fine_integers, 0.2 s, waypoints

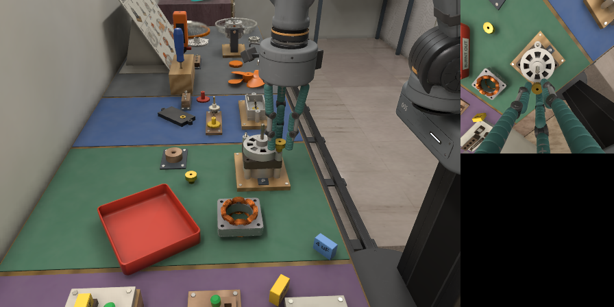R 444 53 104, 0 0 -100, -3 -100 0, 25. Base. Camera 569 663 489, -3 -83 -56, -100 4 -1
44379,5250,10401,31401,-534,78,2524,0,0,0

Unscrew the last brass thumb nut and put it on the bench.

44368,5243,10376,30763,6405,81,1821,-2,0,0
